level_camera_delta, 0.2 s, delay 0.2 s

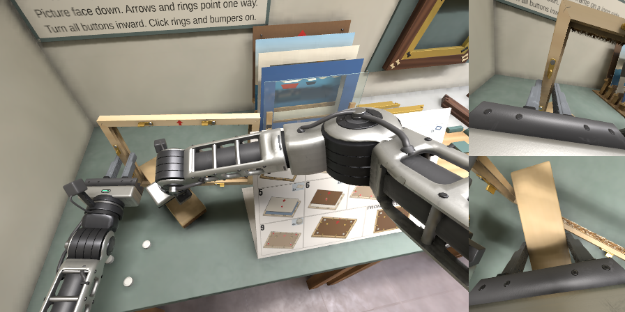R -158 494 288, -25 92 31, 75 -2 66, 71. L -270 408 335, -2 -1 100, 100 0 2, 21. Base. Head 5 50. Camera 532, 0 77 64, 100 0 0

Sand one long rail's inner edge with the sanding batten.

R522499469496500497490 L500501500500500500479
